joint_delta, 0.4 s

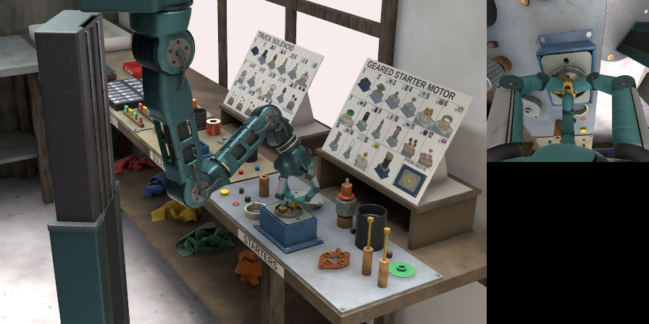R joints -44 3 119 -28 -92 -141, 364 200 104, 0 0 -100, -100 6 0, 16, tips 0 -17 136, 14 8 136, -14 8 137. Torso joints 788. Base. Camera 340 -1473 951, -6 91 -40, 100 6 0

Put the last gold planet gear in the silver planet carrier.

R498497480499519512485t500504497i493494494m507495495 B500500500
